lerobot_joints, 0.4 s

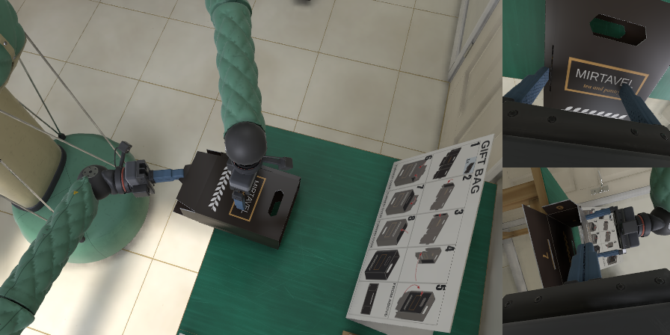R joints 51 48 -104 126 -55 -68 -163, 606 -78 876, 93 36 0, 0 0 100, 1. L joints 68 20 -81 90 70 -90 -116, 782 -62 889, 0 -2 -100, -8 -100 2, 109. Torso joints 741. Base. Camera 946 -470 1969, -14 38 -91, 96 27 -4
{"right_j1.pos": 51.1, "right_j2.pos": 48.5, "right_j3.pos": -103.7, "right_j4.pos": 126.3, "right_j5.pos": -54.7, "right_j6.pos": -68.1, "right_j7.pos": -163.3, "right_grip.pos": 0, "left_j1.pos": 68.3, "left_j2.pos": 20.0, "left_j3.pos": -80.7, "left_j4.pos": 90.1, "left_j5.pos": 69.6, "left_j6.pos": -90.4, "left_j7.pos": -116.3, "left_grip.pos": 99, "t1.pos": 740.8, "forward.pos": 0.0, "left.pos": 0.0, "turn_left.pos": 0.0}

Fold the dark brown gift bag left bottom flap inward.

{"right_j1.pos": 49.1, "right_j2.pos": 47.0, "right_j3.pos": -104.0, "right_j4.pos": 121.3, "right_j5.pos": -72.3, "right_j6.pos": -72.0, "right_j7.pos": -161.4, "right_grip.pos": 0, "left_j1.pos": 67.8, "left_j2.pos": 20.0, "left_j3.pos": -80.9, "left_j4.pos": 89.7, "left_j5.pos": 69.3, "left_j6.pos": -89.9, "left_j7.pos": -116.4, "left_grip.pos": 100, "t1.pos": 740.0, "forward.pos": 0.0, "left.pos": -0.1, "turn_left.pos": 0.0}
